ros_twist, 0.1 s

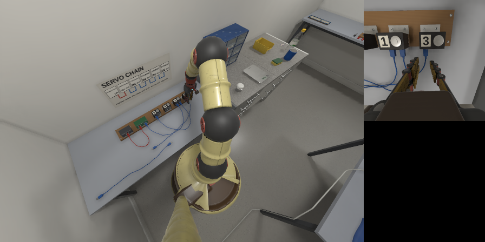R 551 -263 890, 0 0 -100, 9 -100 0, 32. Base. Camera 33 152 1728, 39 -26 -88, -55 -84 0

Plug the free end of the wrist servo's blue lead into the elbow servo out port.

twist: {linear: {x: -0.093, y: 0.189, z: 0.006}, angular: {x: 0.03, y: 0.02, z: 0.68}}
gripper: {position: 0.032}
cmd_vel: {linear: {x: 0.000, y: 0.000}, angular: {z: 0.00}}
